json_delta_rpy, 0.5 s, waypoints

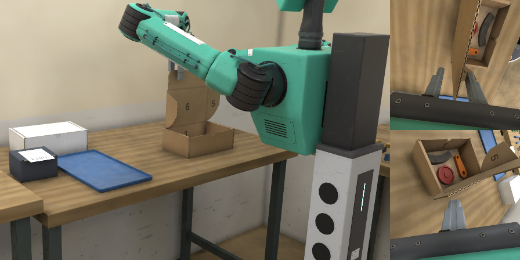R 621 -158 187, -20 71 -67, 23 70 68, 0. L 603 71 283, -4 0 -100, -100 1 4, 40. Base. Camera -840 1307 571, 71 -66 -25, -67 -74 5

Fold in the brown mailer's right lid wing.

{"right": {"position": {"x": -0.7, "y": -2.7, "z": 1.2}, "rotation": {"roll": 0.2, "pitch": -0.3, "yaw": -0.1}}, "left": {"position": {"x": -0.7, "y": -1.8, "z": 1.1}, "rotation": {"roll": 0.1, "pitch": -0.1, "yaw": -0.1}}, "base": {"forward": 0.0, "left": -0.2, "turn_left": 0.0}}
